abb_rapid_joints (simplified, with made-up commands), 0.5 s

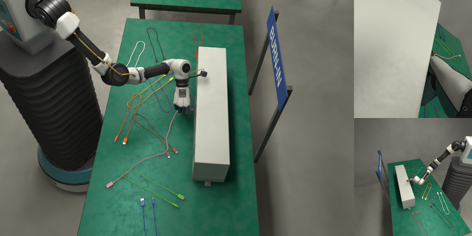R joints 8 37 62 5 -95 132, 277 -632 37, 7 -10 -99, -81 -58 0, 0, tips 18 36 106, 19 55 109, 6 43 74, -10 41 66, -21 39 60. Torso joints 439. Base. Camera -530 -1156 1344, 47 34 -82, 62 -79 3
MoveAbsJ [8.3,37.3,61.9,5.3,-95.0,132.4], v10, fine, tool0;
g_MoveTo 0.0;
Set_thumb [17.5,36.4,106.2];
Set_index [18.6,54.7,108.6];
Set_middle [6.0,43.4,74.1];
Set_ring [-9.7,40.7,66.4];
Set_little [-21.0,38.7,59.8];
Set_torso [438.9];
Set_base [0.0,0.0,0.0];

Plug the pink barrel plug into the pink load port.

MoveAbsJ [8.7,37.3,61.4,5.2,-95.0,132.2], v10, fine, tool0;
g_MoveTo 0.2;
Set_thumb [19.9,52.6,97.1];
Set_index [22.5,39.1,98.3];
Set_middle [6.0,43.5,69.4];
Set_ring [-9.7,40.8,61.8];
Set_little [-20.2,39.3,55.1];
